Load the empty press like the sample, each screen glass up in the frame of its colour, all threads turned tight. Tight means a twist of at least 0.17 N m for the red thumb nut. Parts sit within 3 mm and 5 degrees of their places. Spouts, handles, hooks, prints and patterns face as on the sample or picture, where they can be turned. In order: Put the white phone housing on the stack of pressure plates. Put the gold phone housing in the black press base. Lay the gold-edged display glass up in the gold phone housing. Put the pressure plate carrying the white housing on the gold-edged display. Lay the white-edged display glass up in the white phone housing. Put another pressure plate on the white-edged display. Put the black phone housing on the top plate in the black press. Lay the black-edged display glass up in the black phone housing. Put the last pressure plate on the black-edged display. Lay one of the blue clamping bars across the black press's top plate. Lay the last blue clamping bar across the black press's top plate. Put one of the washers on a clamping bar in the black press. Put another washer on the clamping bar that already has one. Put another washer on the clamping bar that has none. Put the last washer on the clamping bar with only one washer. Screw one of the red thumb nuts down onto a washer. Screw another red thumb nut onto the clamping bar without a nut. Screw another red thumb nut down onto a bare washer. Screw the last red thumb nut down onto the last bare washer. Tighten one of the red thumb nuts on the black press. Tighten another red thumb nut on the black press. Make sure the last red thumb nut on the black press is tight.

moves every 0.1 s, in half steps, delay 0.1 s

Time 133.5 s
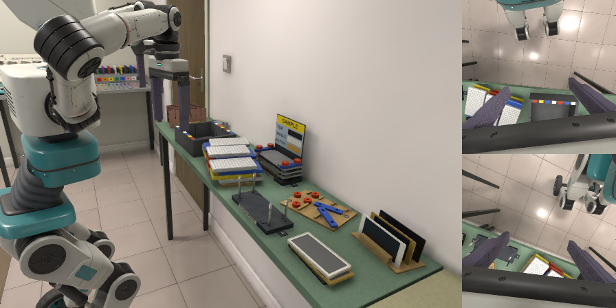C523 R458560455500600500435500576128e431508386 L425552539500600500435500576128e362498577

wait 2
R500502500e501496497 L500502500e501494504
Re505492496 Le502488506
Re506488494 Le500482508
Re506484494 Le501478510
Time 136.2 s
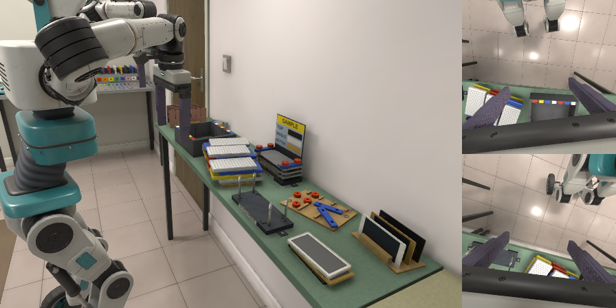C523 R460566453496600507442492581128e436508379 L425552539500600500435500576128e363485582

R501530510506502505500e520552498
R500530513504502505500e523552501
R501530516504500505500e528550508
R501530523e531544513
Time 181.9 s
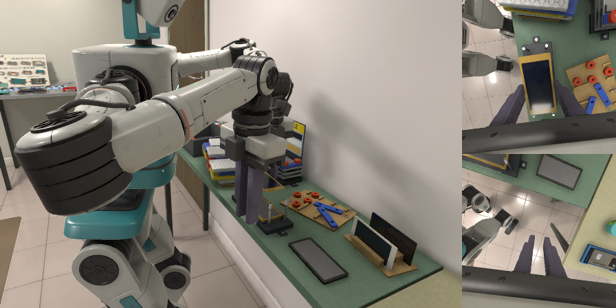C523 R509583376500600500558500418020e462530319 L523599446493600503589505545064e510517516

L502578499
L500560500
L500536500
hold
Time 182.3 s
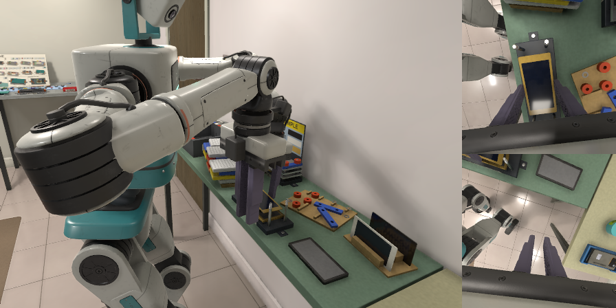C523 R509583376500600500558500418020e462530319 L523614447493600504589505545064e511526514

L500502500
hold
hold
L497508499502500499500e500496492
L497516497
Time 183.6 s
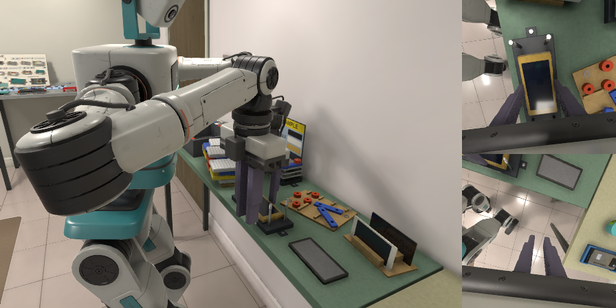C523 R509583376500600500558500418020e462530319 L524618446499600504589499545064e511527513

hold
L500500500
hold
hold
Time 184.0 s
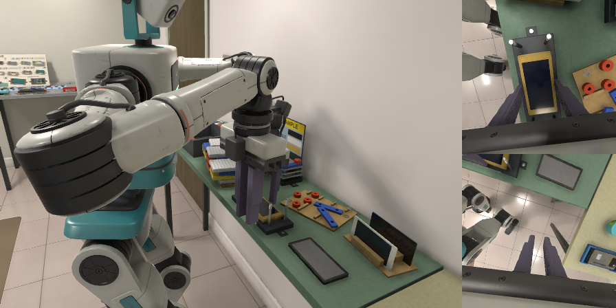C523 R509583376500600500558500418020e462530319 L524618446498600504589499545067e511527513

L500480500
L500458500
L500432500
L500414500e493448511
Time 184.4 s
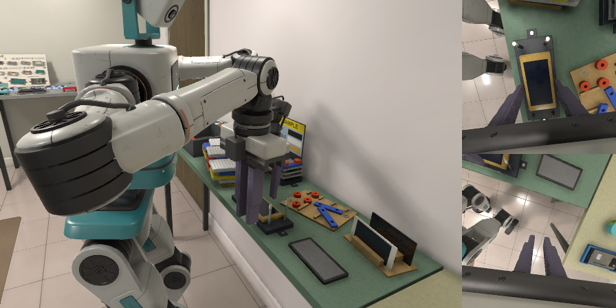C523 R509583376500600500558500418020e462530319 L524612446499600504589499545067e511524513

L500408506
L495416516500496500503
L487442546500488500500
L480468579500478500504
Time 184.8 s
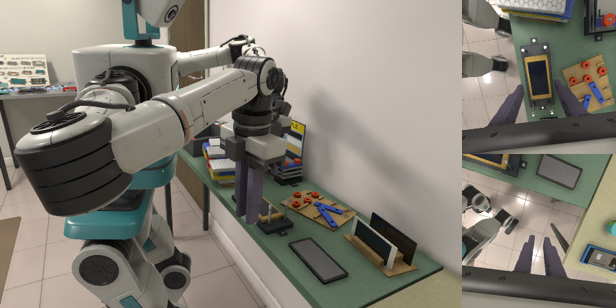C523 R509583376500600500558500418020e462530319 L523593448499600504588499547067e509514517

L475488604500472500500e478478599
L472496613500468500500e468482608
L469500618500466500500e459490611
L470502620500466500504e449496612
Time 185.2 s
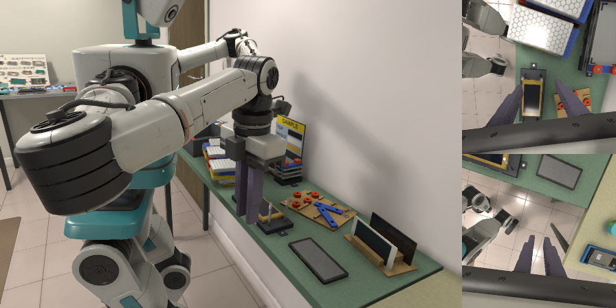C523 R509583376500600500558500418020e462530319 L517590471499600503576499565071e504509538

L470502620502468499500e439500609
L470502620502468499500e428506606
L470502620503466501500e418510601
L470500620501466502504
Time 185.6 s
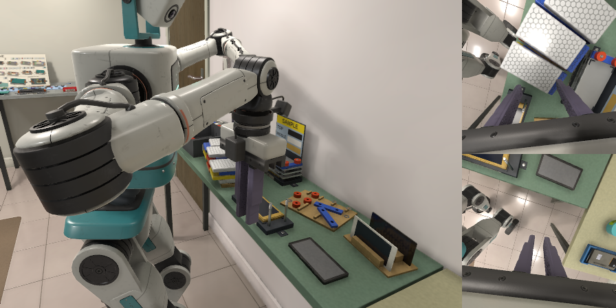C523 R509583376500600500558500418020e462530319 L510590497500600502558498582075e490509562

L470500620500468500500
L473502621502468499500
L473502621503466501500
L471500622503466501504
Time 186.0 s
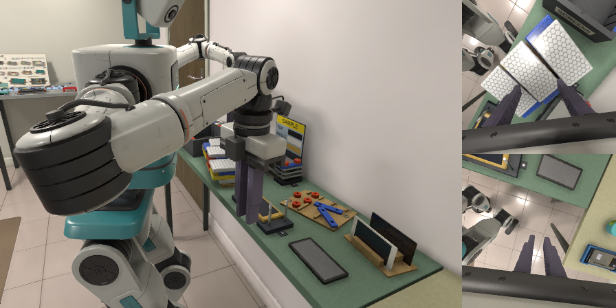C523 R509583376500600500558500418020e462530319 L504590522499600501536499593079e467515582

L471500622502466499500
L471502622502468499500
L471502622502468499500
L471500622503466501504
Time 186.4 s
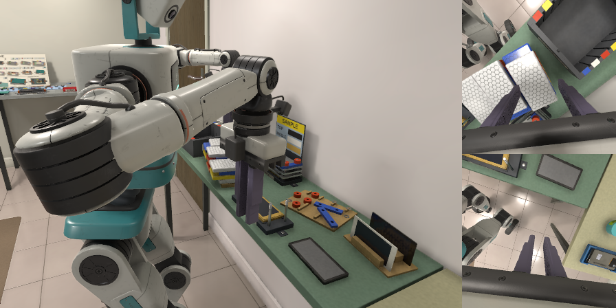C523 R509583376500600500558500418020e462530319 L497590548500600501512499599083e440527591

L471500622503466501500
L471502624503466501500e432542490
L471502624502466499500e444538488
L471500624502468499503e457528488
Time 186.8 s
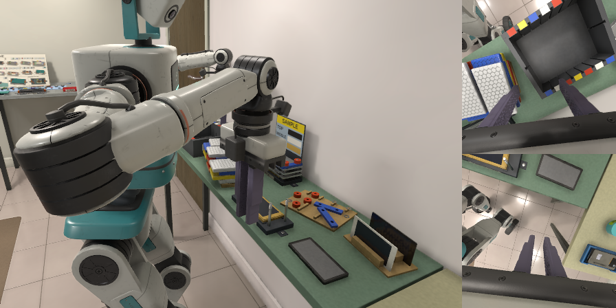C523 R509583376500600500558500418020e462530319 L491590574500600500486500599087e421536591

L469500625503468501500e465520490
L471500624503466501500e477514493
L469502625503466501500e488510495
L469500625502466499500
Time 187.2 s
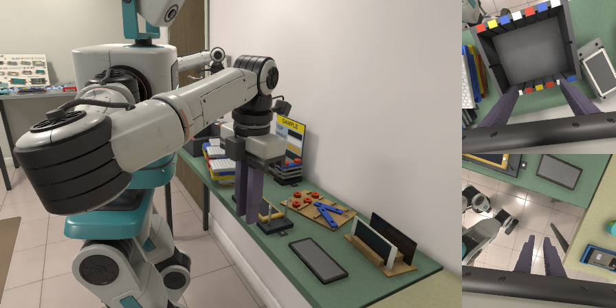C523 R509583376500600500558500418020e462530319 L484590600500600500462500592090e413542588

L471500624502466499500
L469500625503468501500
L471500624503468501500
L472502620503468501500
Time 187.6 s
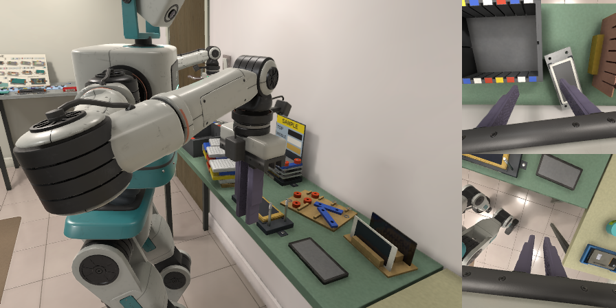C523 R509583376500600500558500418020e462530319 L477590626500600499441501580090e413540589

L477520595503474501500
L483538568504482501500
L493544538
L498540515e502506499
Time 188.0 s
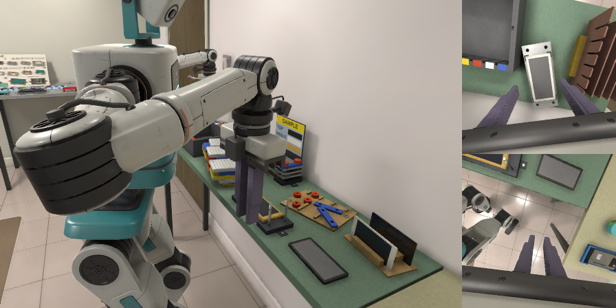C523 R509583376500600500558500418020e462530319 L472596643500600499428501569090e420536590

L501524504502500499500e500510500
hold
hold
hold
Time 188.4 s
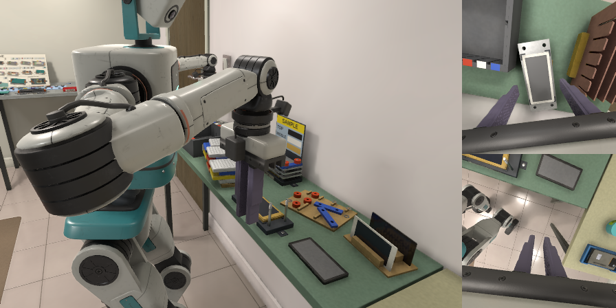C523 R509583376500600500558500418020e462530319 L473600644500600500428500569090e420537590

L498508501
L498520501
L500536500
L500548500500498500500
L500550500
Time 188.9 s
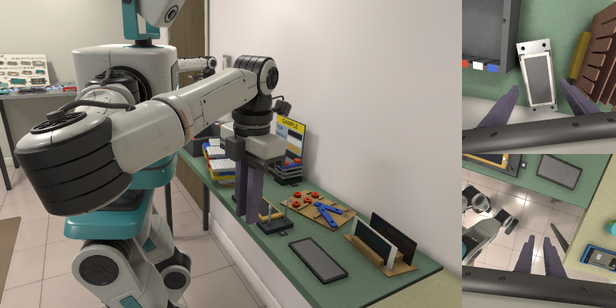C523 R509583376500600500558500418020e462530319 L472605644500600500428500569090e420537590

L500546500
L500536500
L500526500
L501514502
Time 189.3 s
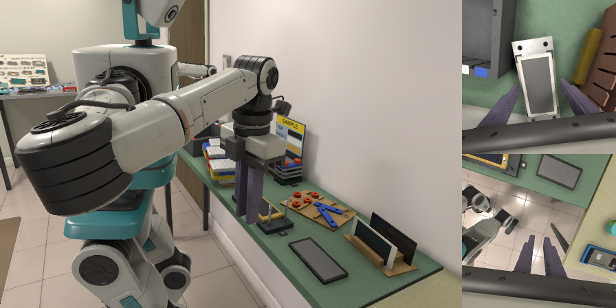C523 R509583376500600500558500418020e462530319 L472614644500600500427500568090e420537590

L503506501
L500502500
hold
hold
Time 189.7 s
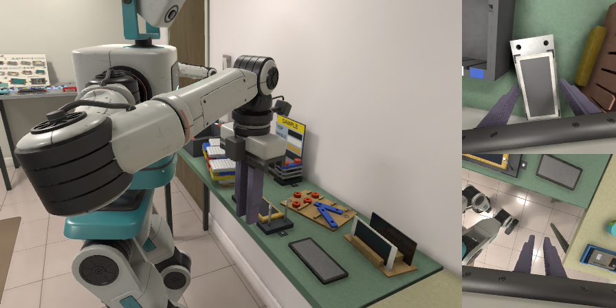C523 R509583376500600500558500418020e462530319 L473617644500600500427500568090e421537591

L500500500500500500486
hold
hold
hold
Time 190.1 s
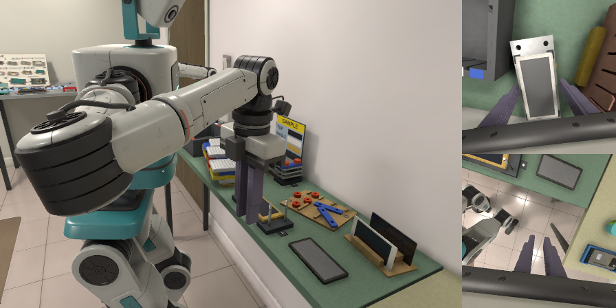C523 R509583376500600500558500418020e462530319 L472617644500600500427500568080e421537591

hold
hold
L500500500500500500493
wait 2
L494484500500500500504
L487466500
L492436500
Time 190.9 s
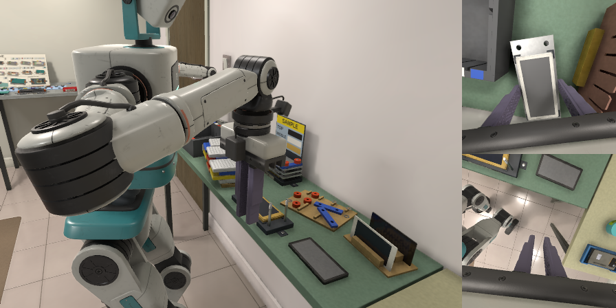C523 R509583377500600500558500418020e462530319 L471615644500600500427500568080e420537590

L499410498
L503402491500502500500
L506410479500506500500
L513440448500514500500e489514497
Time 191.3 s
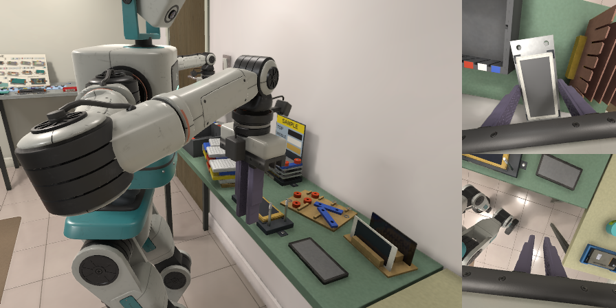C523 R509583376500600500558500418020e462530319 L471596643501600500428500569080e418537590

L522468416499524503500
L527486391498530501500
L529496378498534501500
L532500373497536499500e486514494
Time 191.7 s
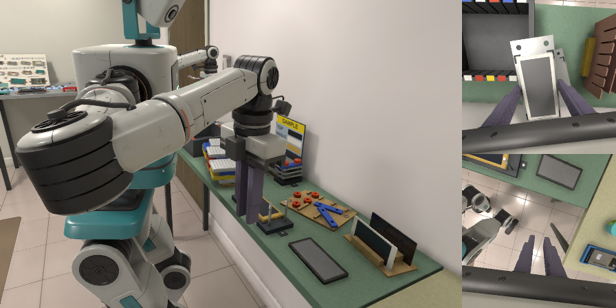C523 R509583376500600500558500418020e462530319 L476590624500600501442499581080e413540589

L534500372498536501500e495510497
L534500372498534501500e504504501
L532500373496536501500
L534500372496536499500
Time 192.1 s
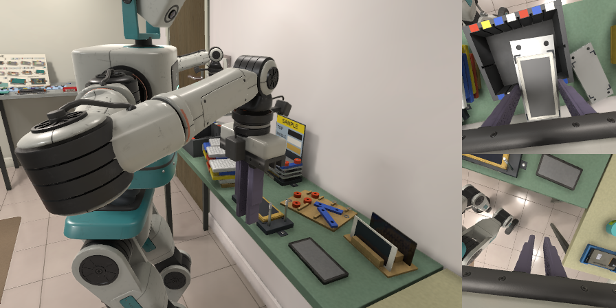C523 R509583376500600500558500418020e462530319 L483590597500600502465498594080e411543588

L534500372496536499500
L534500372497536499500
L531500371498534501500
L531500371496534501500
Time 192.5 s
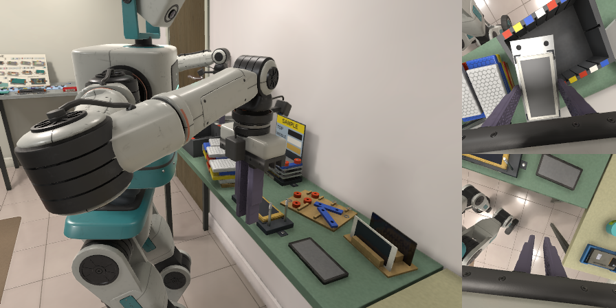C523 R509583376500600500558500418020e462530319 L490590570500600501491499600080e418538590

L531500371496536501500
L531500371498536501500
L531500371498534501500e614442490
L533500370496534499500e621434473
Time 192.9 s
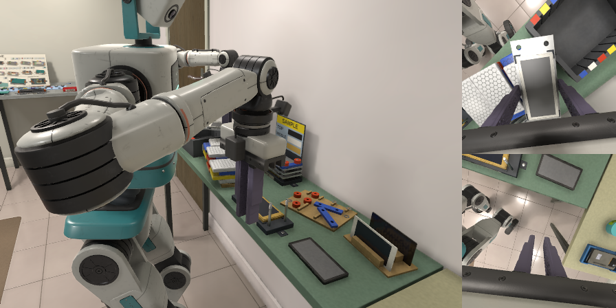C523 R509583376500600500558500418020e462530319 L498590543500600501517499599080e437528592

L534498372496534499500e627438457
L531498371498536501500
L531500371498536501500
L531500371496534501500
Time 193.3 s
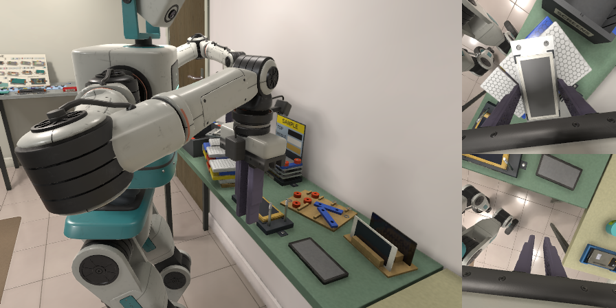C523 R509583376500600500558500418020e462530319 L505590517500600501542499591080e465515583

L531500371496534501500e607474406
L531500371497534499500e598478397
L533500370497536499500e586486392
L533500369496536501500e575496389
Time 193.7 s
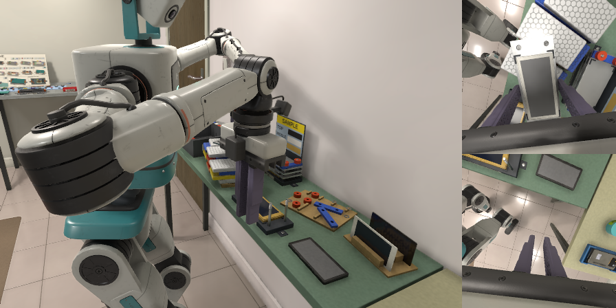C523 R509583376500600500558500418020e463530319 L512590490500600501564499577080e489509563

L531500371496534501500e563502384
L531500371497534499500e551506382
L532500373497534499500e541512383
L527510385497530499500e530518394
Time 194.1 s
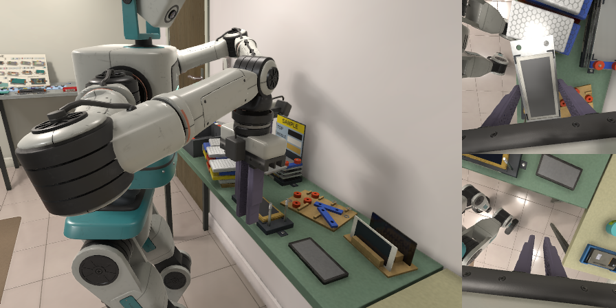C523 R509583376500600500558500418020e463530319 L519590463500600501582500558080e504509538

L523522405497524499500e520524410
L513536441497516499500e512524444
L507542475
L502528493
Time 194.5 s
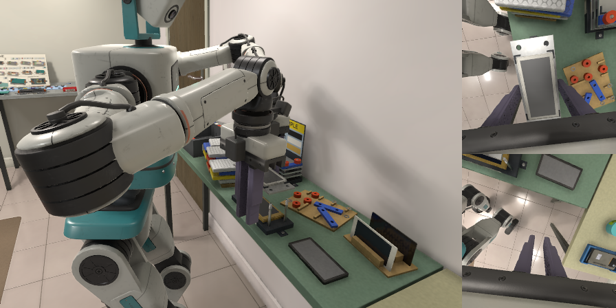C523 R509583376500600500558500418020e462530319 L523596447501600500590499544080e509513519

hold
hold
hold
L502512499501500502500
L502526499
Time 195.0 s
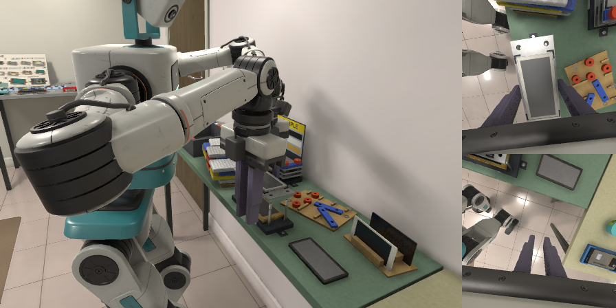C523 R509583376500600500558500418020e462530319 L523598446501600500590500545080e509515519

L502524499
L500514500
L500506500
hold
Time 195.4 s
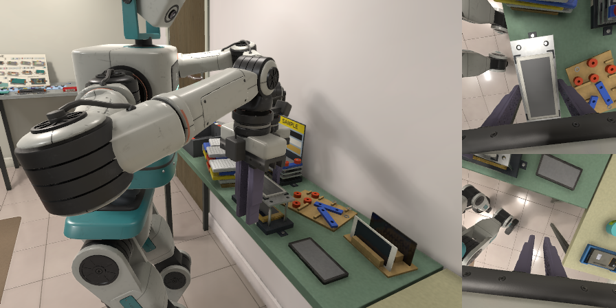C523 R509583376500600500558500418020e462530319 L524603446500600500590500544080e510518518

hold
hold
L500512500
L500528500
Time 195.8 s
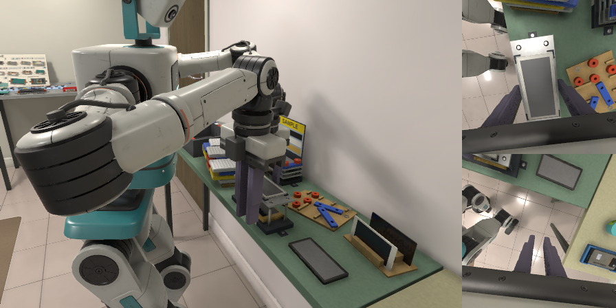C523 R509583376500600500558500418020e462530319 L524604446500600500590500544080e510518518

L498536501
L498536501
L500534500
L500532500e502516493
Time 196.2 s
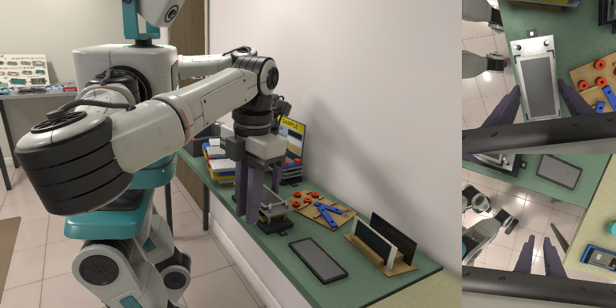C523 R509583376500600500558500418020e462530319 L524612446500600500590500545080e511523517

L500526500e501508496
L499520498500500500510
L500510500
L500502500
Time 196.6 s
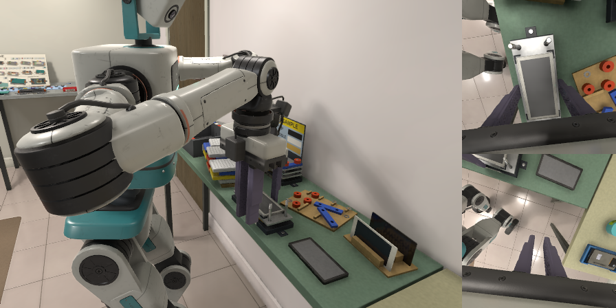C523 R509583376500600500558500418020e462530319 L524618446500600500590500545080e511526516

hold
hold
hold
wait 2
L500480500
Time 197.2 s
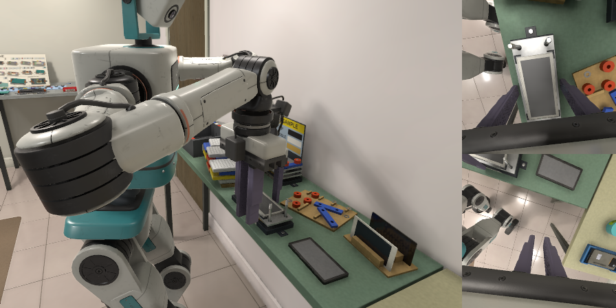C523 R509583376500600500558500418020e462530319 L524618446500600500590500545090e511526516

L500456500
L500428500
L499412503e493450511
L498408507e490446516
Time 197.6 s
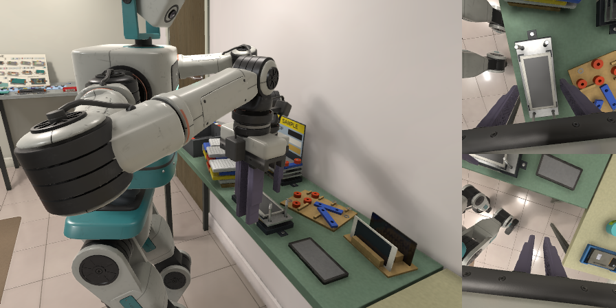C523 R509583376500600500558500418020e462530319 L524606446500600500590500545090e510521517

L493416519e489454524
L484440551e485466555
L476464585e480476586
L470480606e472484607
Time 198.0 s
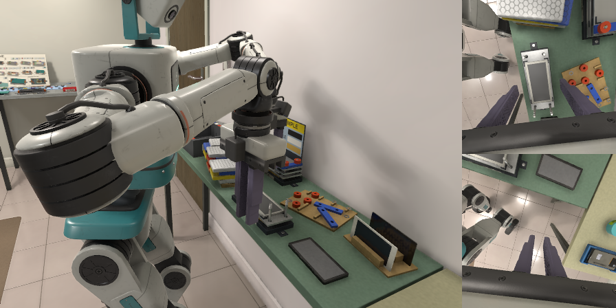C523 R509583376500600500558500418020e462530319 L521591454500600500590500544090e508511524

L466488615e462490614
L464494620e450496618
L462494622e439500615
L462492622e427502610
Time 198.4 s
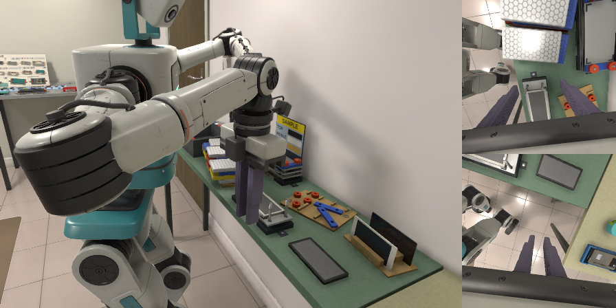C523 R509583376500600500558500418020e462530319 L514588479500600499590500545090e499509549

L464492622
L464492622
L464492622
L464492622
